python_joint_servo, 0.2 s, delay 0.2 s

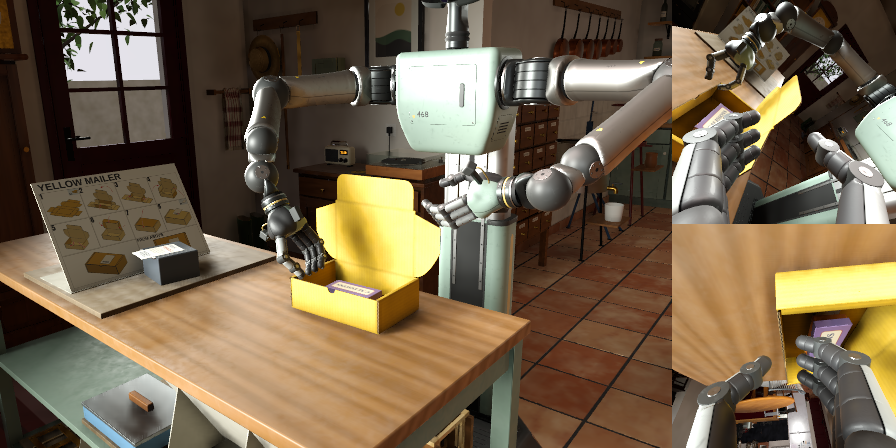R joints 90 29 -113 77 -43 26 -35, 614 -70 107, -2 52 -85, -100 -1 2, 28, tips 0 -23 145, 23 22 146, 0 22 146, -23 22 146. L joints 97 71 -126 104 -1 61 -167, 465 181 272, -10 -98 -17, -75 -4 66, 54, tips 0 37 145, 23 -35 146, 0 -35 146, -23 -35 146. Torso joints 821. Base. Camera 1476 726 510, -75 -61 -25, -63 78 -3
right.servo_j([1.566, 0.513, -1.968, 1.342, -0.745, 0.449, -0.607])
right.gripper.move(0.028)
right.move_thumb(0.000, -0.023, 0.145)
right.move_index(0.023, 0.022, 0.146)
right.move_middle(0.000, 0.022, 0.146)
right.move_ring(-0.023, 0.022, 0.146)
left.servo_j([1.686, 1.240, -2.195, 1.818, -0.022, 1.060, -2.919])
left.gripper.move(0.054)
left.move_thumb(0.000, 0.037, 0.145)
left.move_index(0.023, -0.035, 0.146)
left.move_middle(0.000, -0.035, 0.146)
left.move_ring(-0.023, -0.035, 0.146)
torso.move(0.821)
base.move(0.000, 0.000, 0.000)

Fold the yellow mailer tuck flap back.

right.servo_j([1.553, 0.502, -1.968, 1.330, -0.738, 0.443, -0.608])
right.move_thumb(0.000, -0.024, 0.145)
left.servo_j([1.675, 1.230, -2.190, 1.822, -0.013, 1.043, -2.915])
left.move_index(0.023, -0.035, 0.147)
